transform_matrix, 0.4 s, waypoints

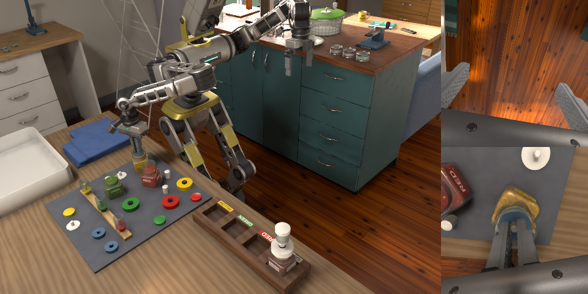R 172 -446 108, 0 0 -100, -94 -33 0, 9. L 475 141 331, 0 0 -100, 0 100 0, 110. Base. Camera 1327 -933 894, -66 51 -56, 65 76 -8
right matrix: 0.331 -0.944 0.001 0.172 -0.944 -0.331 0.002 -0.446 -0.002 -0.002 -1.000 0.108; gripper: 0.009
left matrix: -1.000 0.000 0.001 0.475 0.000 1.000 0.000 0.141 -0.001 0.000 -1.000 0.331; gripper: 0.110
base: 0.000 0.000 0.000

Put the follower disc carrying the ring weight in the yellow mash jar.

right matrix: 0.331 -0.944 0.001 0.172 -0.944 -0.331 0.002 -0.446 -0.001 -0.001 -1.000 0.104; gripper: 0.024
left matrix: -1.000 0.000 0.000 0.475 0.000 1.000 0.000 0.141 0.000 0.000 -1.000 0.331
base: 0.001 0.000 0.000
